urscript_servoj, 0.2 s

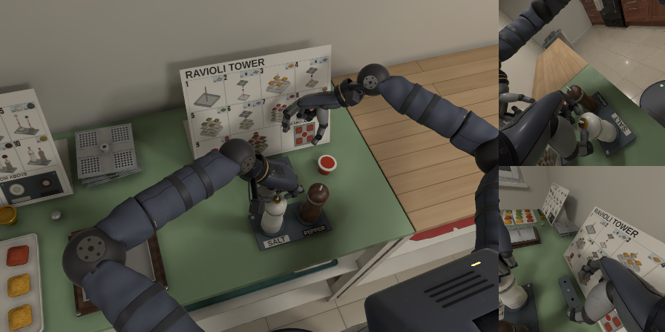R joints 88 44 -87 79 118 -57 -4, 601 -131 182, -30 35 -89, 76 64 -1, 64, tips 15 7 124, 24 86 125, 7 86 125, -10 40 66, -21 40 60. L joints 96 31 -97 102 115 -54 -35, 454 -5 159, -1 0 -100, 13 99 0, 18, tips 17 -24 107, 17 -70 108, 6 -44 71, -10 -41 61, -22 -40 55. Torso joints 709. Base. Camera 98 266 1015, 46 -24 -85, -35 -93 7
servoj([1.5368, 0.7598, -1.5181, 1.3740, 2.0600, -0.9923, -0.0767]) # right
rq_move(85) # right
set_thumb([0.015, 0.007, 0.124]) # right
set_index([0.024, 0.086, 0.125]) # right
set_middle([0.007, 0.086, 0.125]) # right
set_ring([-0.010, 0.040, 0.066]) # right
set_little([-0.021, 0.040, 0.060]) # right
servoj([1.6750, 0.5475, -1.6903, 1.7816, 2.0007, -0.9349, -0.6092]) # left
rq_move(207) # left
set_thumb([0.017, -0.024, 0.107]) # left
set_index([0.017, -0.070, 0.108]) # left
set_middle([0.006, -0.044, 0.071]) # left
set_ring([-0.010, -0.041, 0.061]) # left
set_little([-0.022, -0.040, 0.055]) # left
set_torso([0.709])
set_base([0.000, 0.000, 0.0000])

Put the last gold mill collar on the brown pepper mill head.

rq_move(84) # right
set_index([0.023, 0.086, 0.125]) # right
set_little([-0.022, 0.040, 0.059]) # right
servoj([1.6755, 0.5446, -1.6884, 1.7765, 2.0028, -0.9375, -0.6107]) # left
set_thumb([0.017, -0.024, 0.106]) # left
set_index([0.017, -0.070, 0.107]) # left
set_middle([0.006, -0.044, 0.074]) # left
set_ring([-0.010, -0.041, 0.062]) # left
set_little([-0.021, -0.039, 0.058]) # left
